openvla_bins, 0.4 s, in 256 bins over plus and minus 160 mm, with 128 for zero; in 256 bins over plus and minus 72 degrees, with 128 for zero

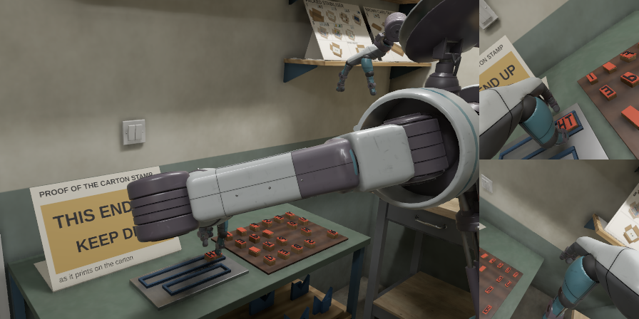R 437 -265 1544, -4 96 26, -66 -23 71, 119, tips 21 -14 152, 30 130 154, 6 130 155. L -90 277 1327, -5 96 26, 66 23 -72, 28, tips 21 -25 153, 22 -92 155, 9 -55 83. Base. Camera 1500, 4 -96 -26

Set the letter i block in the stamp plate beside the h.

128 128 128 128 128 128 255 128 128 128 128 128 128 128 128 128 145 92 177 128 133 129 63 128 128 128 128 128 128 128 129 133 128 128 128
